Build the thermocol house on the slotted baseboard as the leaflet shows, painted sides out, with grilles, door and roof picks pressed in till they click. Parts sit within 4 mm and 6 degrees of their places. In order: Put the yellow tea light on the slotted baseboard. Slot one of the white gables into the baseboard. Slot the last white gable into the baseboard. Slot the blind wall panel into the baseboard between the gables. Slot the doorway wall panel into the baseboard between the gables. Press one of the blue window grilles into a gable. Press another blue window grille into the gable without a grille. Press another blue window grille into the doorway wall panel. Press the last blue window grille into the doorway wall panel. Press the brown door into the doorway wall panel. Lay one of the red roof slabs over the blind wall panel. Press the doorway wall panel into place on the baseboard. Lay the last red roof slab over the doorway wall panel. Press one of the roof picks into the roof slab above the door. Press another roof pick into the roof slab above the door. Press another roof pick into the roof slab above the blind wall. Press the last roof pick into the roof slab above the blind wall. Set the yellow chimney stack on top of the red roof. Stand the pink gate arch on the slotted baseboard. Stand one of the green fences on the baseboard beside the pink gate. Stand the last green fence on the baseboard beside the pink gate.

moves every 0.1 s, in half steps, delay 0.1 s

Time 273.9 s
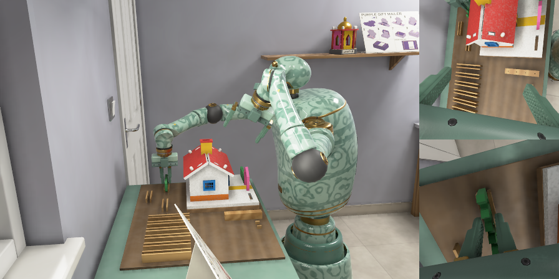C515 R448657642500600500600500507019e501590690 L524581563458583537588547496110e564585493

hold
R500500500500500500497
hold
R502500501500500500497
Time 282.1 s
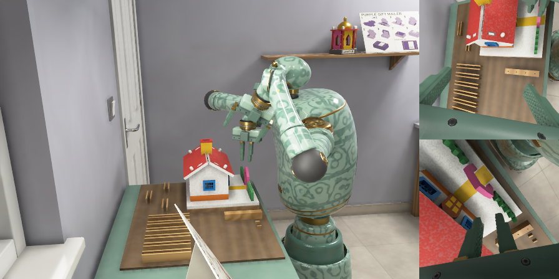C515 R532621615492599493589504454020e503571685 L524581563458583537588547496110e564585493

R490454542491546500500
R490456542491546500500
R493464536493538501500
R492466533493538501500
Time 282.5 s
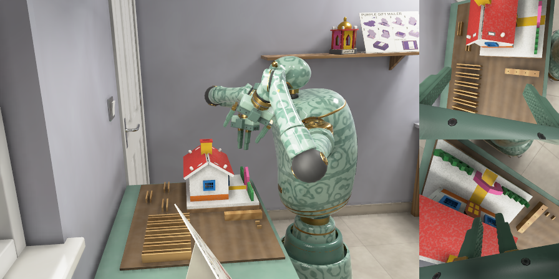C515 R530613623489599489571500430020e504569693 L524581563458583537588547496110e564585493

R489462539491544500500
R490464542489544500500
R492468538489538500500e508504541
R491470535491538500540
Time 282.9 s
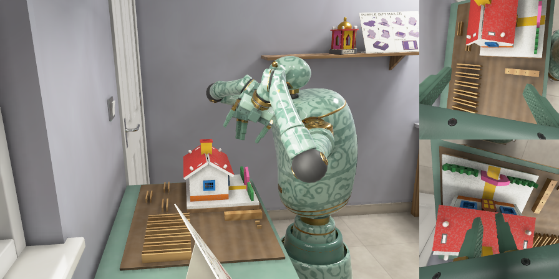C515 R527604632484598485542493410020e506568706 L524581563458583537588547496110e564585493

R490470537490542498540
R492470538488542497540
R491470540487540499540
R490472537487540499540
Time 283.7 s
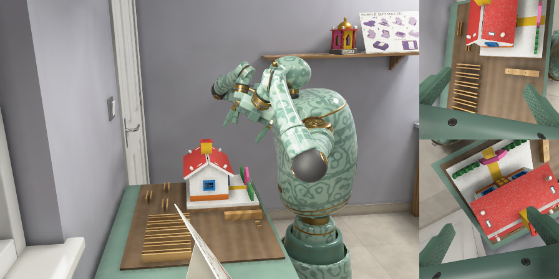C515 R523592648477595479486476404110e512568722 L524581563458583537588547496110e564585493

R493474536486538496500
R492474533486538496500
R489468539485542495500
R490468542483542494500
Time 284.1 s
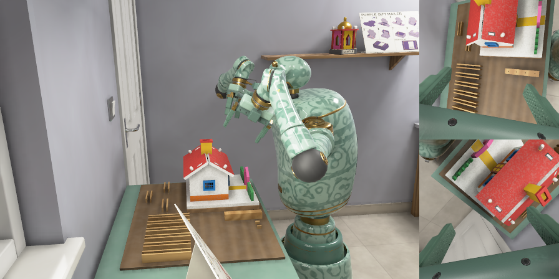C515 R520585657473593476453465419110e519568734 L524581563458583537588547496110e564585493

R492474538485536495500
R491474535485536495500
R489466539483542494500
R488460545479546493500
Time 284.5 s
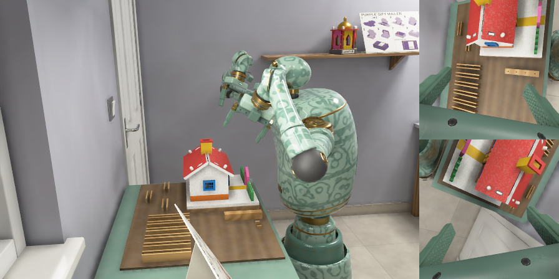C515 R518578666469591472430458442110e526569741 L524581563458583537588547496110e564585493

R489460548477546492500
R490464542482540492500
R493472530487530494500
R496484518493520497500
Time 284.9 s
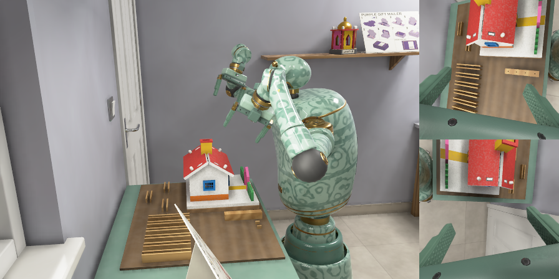C515 R515570675465589469414457473110e532569747 L524581563458583537588547496110e564585493

R499494506496508498500
hold
R500500500
hold
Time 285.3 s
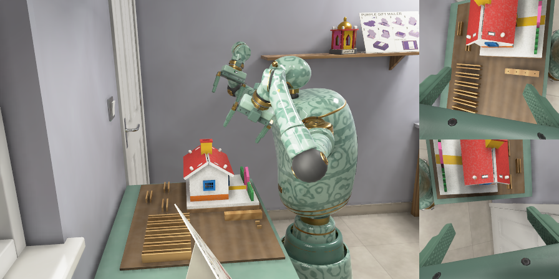C515 R515569677464588469412457480110e533569748 L524581563458583537588547496110e564585493

hold
hold
hold
hold
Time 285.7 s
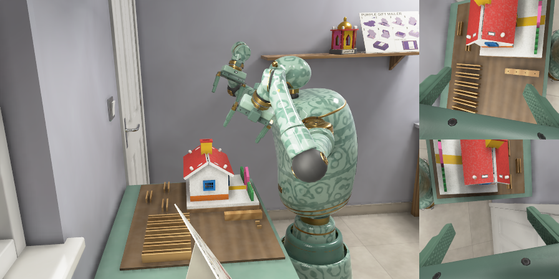C515 R515569677464588469412457480110e533569748 L524581563458583537588547496110e564585493

hold
hold
hold
hold
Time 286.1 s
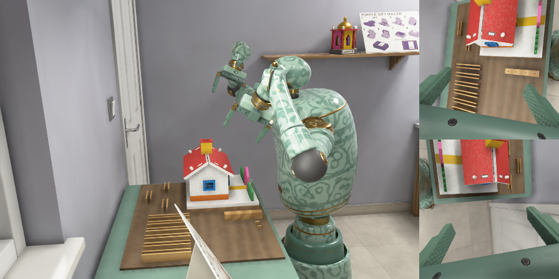C515 R515569677464588469412457480110e533569748 L524581563458583537588547496110e564585493

done
